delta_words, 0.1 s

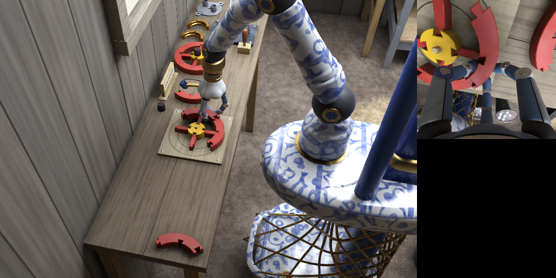R -16 1006 1025, -7 100 -4, 50 7 86, 28, tips 0 -27 147, 17 10 145, -16 10 145. Base. Camera 1047, -2 74 67, 100 2 0

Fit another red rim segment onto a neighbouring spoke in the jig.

R down 7 tipaway 0 close 15t500512495i498493498m499493499 B500500500
